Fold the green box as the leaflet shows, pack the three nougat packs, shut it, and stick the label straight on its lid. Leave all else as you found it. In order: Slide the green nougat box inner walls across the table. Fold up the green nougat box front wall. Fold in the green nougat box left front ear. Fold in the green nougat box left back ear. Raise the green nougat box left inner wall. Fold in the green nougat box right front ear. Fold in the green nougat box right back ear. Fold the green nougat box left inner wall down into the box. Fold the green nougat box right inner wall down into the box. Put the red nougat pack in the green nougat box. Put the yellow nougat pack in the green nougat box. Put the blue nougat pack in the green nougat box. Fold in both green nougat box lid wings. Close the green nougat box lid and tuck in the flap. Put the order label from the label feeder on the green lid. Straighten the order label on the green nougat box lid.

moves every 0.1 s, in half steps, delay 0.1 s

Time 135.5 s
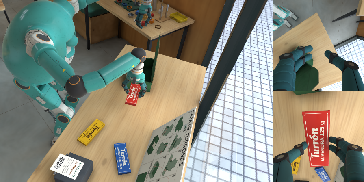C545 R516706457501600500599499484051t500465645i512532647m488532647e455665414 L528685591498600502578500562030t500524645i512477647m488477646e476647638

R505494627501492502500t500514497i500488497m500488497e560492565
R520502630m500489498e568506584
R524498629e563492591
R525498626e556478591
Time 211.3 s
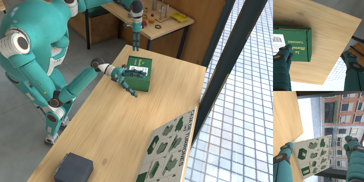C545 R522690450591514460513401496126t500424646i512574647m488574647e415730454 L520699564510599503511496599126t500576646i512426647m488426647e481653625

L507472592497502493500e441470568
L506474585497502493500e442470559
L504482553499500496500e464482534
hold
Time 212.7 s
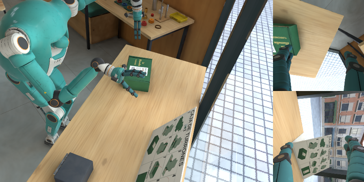C545 R521690450591514460514401496126t500425646i512574647m488574647e415730454 L521693583515599501511497599126t500576646i512426647m488426647e468646641

done
